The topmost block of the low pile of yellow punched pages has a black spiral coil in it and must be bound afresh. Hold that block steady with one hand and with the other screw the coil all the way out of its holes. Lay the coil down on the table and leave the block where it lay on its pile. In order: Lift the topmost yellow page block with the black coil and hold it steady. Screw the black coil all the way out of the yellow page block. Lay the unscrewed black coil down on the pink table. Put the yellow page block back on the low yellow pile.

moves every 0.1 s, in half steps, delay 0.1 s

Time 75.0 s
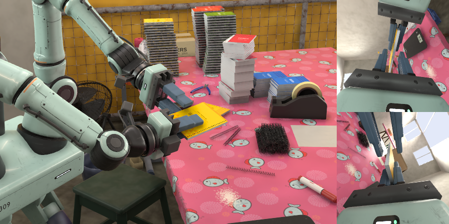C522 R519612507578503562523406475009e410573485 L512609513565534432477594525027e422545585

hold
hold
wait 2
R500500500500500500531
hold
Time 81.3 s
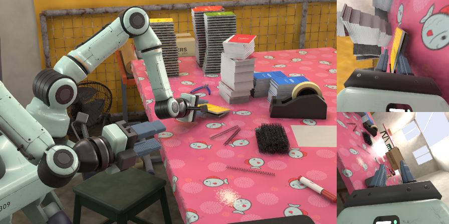C522 R498611490578503562523406475040e396568481 L534670674558527577484596479042e474585643

L502500500508500492514
L500500500508500494500
L500500502508500494500
L500502500506500496500
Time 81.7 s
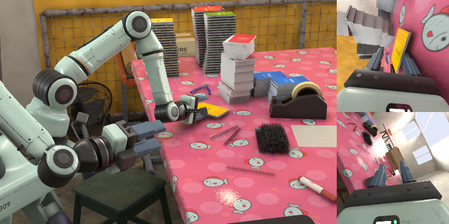C522 R498611490578503562523406475040e396568481 L534670674559521578487598483056e476588643

L500504500
L494502492502500498500
L487500483
L485498481
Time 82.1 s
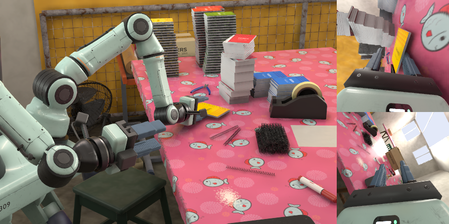C522 R498611490578503562523406475040e396568481 L533670673559519578489598485056e476589643

L489492485
L496484496
L504476504
L511480515
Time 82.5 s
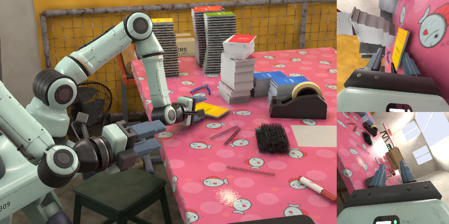C522 R498611490578503562523406475040e396568481 L532668672559519578489598485056e476587642

L517488523
L521496527
L519498525
L513500519
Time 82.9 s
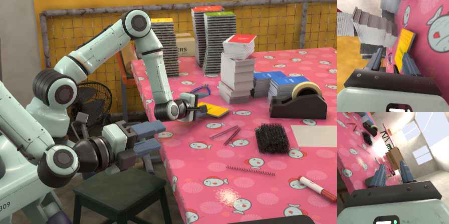C522 R498611490578503562523406475040e396568481 L535667675559519578489598485056e475586643

L509500512
hold
hold
hold
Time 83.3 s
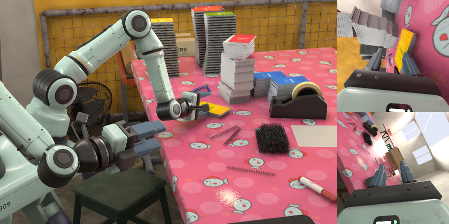C522 R498611490578503562523406475040e396568481 L536667677559519578489598485056e475586643

hold
L494492492
L487484481
L476464467494500504500
L468448456490500509500
L461424448481500515500
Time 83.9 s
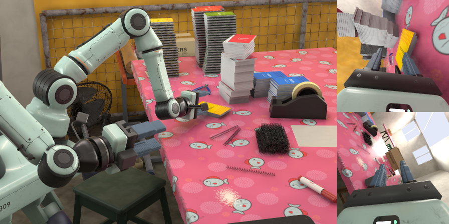C522 R498611490578503562523406475040e396568481 L534664674559520578488598484056e473580640

L455412442475500519500
L451404439471500521500
L451404439471498523500
L457416446475498521500
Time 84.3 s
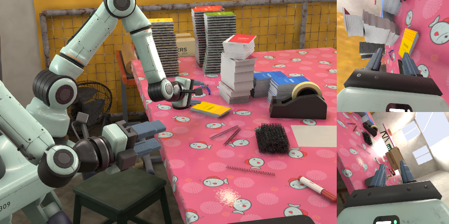C522 R498611490578503562523406475040e396568481 L526648664556539573477592469056e458559626

L466430454479500517500
L480456469485500511500
hold
hold
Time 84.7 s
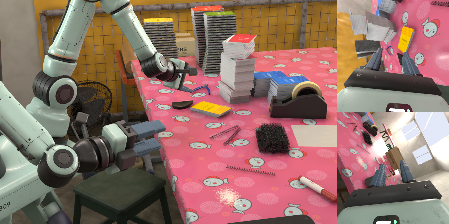C522 R498611490578503562523406475040e396568481 L521639658552549569470587461056e446550614

hold
hold
hold
hold
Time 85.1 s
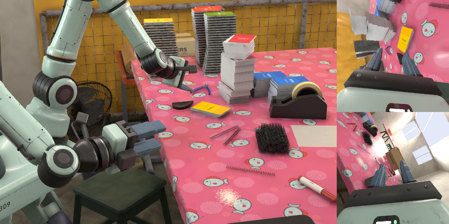C522 R498611490578503562523406475040e396568481 L521639657552550569470587460056e445550613

hold
hold
hold
hold
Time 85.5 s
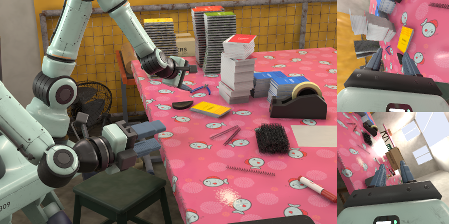C522 R498611490578503562523406475040e396568481 L521639657552550569470587460056e445550613

hold
hold
hold
hold
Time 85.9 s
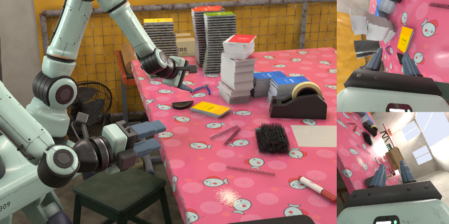C522 R498611490578503562523406475040e396568481 L521639657552550569470587460056e445550613

done
